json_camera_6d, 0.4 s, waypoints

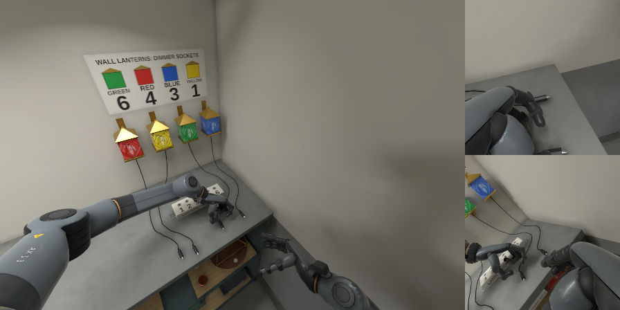R 99 307 538, -93 19 32, 24 -35 91, 96, tips 17 -13 122, 29 106 123, 6 107 125, -18 107 121. L -44 270 724, 19 96 20, -77 27 -58, 18, tips 17 -22 108, 26 -70 109, 6 -44 75, -13 -40 67. Base. Camera 678, 0 -80 -59
{"right": {"position": [0.099, 0.307, 0.538], "rotation": [-0.282, -0.918, -0.278, 0.239, -0.348, 0.907], "gripper": 0.096, "thumb": [0.017, -0.013, 0.122], "index": [0.029, 0.106, 0.123], "middle": [0.006, 0.107, 0.125], "ring": [-0.018, 0.107, 0.121]}, "left": {"position": [-0.044, 0.270, 0.724], "rotation": [0.614, 0.046, -0.788, -0.767, 0.271, -0.582], "gripper": 0.018, "thumb": [0.017, -0.022, 0.108], "index": [0.026, -0.070, 0.109], "middle": [0.006, -0.044, 0.075], "ring": [-0.013, -0.040, 0.067]}, "base": [0.000, 0.000, 0.000]}

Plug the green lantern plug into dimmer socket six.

{"right": {"position": [0.099, 0.307, 0.538], "rotation": [-0.282, -0.918, -0.278, 0.239, -0.348, 0.907], "gripper": 0.096, "thumb": [0.017, -0.013, 0.122], "index": [0.029, 0.106, 0.124], "middle": [0.006, 0.107, 0.125], "ring": [-0.018, 0.107, 0.121]}, "left": {"position": [-0.039, 0.284, 0.737], "rotation": [0.617, 0.051, -0.785, -0.764, 0.278, -0.582], "gripper": 0.019, "thumb": [0.017, -0.022, 0.108], "index": [0.026, -0.071, 0.109], "middle": [0.006, -0.044, 0.075], "ring": [-0.013, -0.040, 0.067]}, "base": [0.000, 0.000, 0.000]}
